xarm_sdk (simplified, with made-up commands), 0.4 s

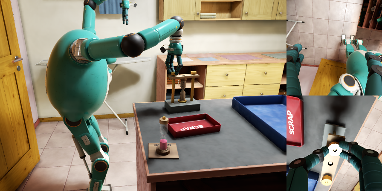R 469 -309 1076, 0 1 -100, -33 94 1, 19, tips 0 -19 145, 12 17 146, -12 17 146. L 290 331 1297, 0 0 -100, 0 -100 0, 126, tips 0 75 145, 12 -74 147, -12 -74 147. Base. Camera 127 -1403 1355, 15 93 -34, 99 -16 -1
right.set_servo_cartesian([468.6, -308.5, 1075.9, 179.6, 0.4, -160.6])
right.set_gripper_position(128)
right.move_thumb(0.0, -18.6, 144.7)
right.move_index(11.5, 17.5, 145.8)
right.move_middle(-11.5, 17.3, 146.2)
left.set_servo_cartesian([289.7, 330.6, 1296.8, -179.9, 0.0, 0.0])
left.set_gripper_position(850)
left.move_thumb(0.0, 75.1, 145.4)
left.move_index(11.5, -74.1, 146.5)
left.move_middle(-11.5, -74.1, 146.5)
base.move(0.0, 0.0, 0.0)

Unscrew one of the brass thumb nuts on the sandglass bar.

right.set_servo_cartesian([468.0, -308.4, 1077.7, 179.9, 0.0, -118.5])
right.set_gripper_position(29)
right.move_thumb(0.0, -5.6, 139.7)
right.move_index(11.5, 8.0, 142.8)
right.move_middle(-11.5, 6.3, 142.1)
left.set_servo_cartesian([289.1, 330.8, 1297.0, -180.0, 0.0, 0.0])
base.move(0.0, 0.1, 0.0)
